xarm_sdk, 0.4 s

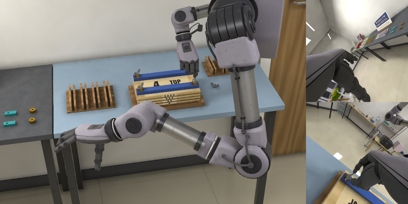R 201 -384 145, -2 -3 -100, -42 91 -2, 6, tips 15 31 125, 22 61 126, 5 44 74, -11 40 66, -27 38 59. L 432 342 309, 41 22 -89, -91 21 -36, 96, tips 15 12 123, 26 -105 124, 5 -106 125, -16 -106 122, -40 -102 103. Base. Camera 5 1339 1264, 17 -79 -59, -98 -19 -3
right.set_servo_cartesian([201.4, -383.6, 144.5, -178.9, -1.6, -155.3])
right.set_gripper_position(57)
right.move_thumb(14.9, 31.2, 124.5)
right.move_index(21.7, 61.3, 125.5)
right.move_middle(5.0, 43.9, 73.9)
right.move_ring(-11.3, 40.0, 66.1)
right.move_little(-27.0, 37.6, 59.4)
left.set_servo_cartesian([431.8, 341.8, 309.4, -157.8, 16.8, -96.5])
left.set_gripper_position(850)
left.move_thumb(15.0, 12.0, 123.1)
left.move_index(25.9, -105.4, 124.4)
left.move_middle(5.0, -106.2, 125.3)
left.move_ring(-16.1, -106.3, 121.7)
left.move_little(-39.7, -102.0, 103.2)
base.move(0.0, 0.0, 0.0)

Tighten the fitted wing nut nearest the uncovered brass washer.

right.set_servo_cartesian([194.5, -383.7, 139.6, -180.0, 0.4, -152.3])
right.set_gripper_position(56)
right.move_thumb(14.9, 31.1, 124.5)
right.move_index(21.3, 61.6, 125.2)
right.move_middle(5.0, 43.9, 74.0)
right.move_ring(-11.3, 40.0, 66.2)
right.move_little(-27.1, 37.7, 59.1)
left.set_servo_cartesian([432.2, 342.1, 309.8, -157.8, 16.9, -96.4])
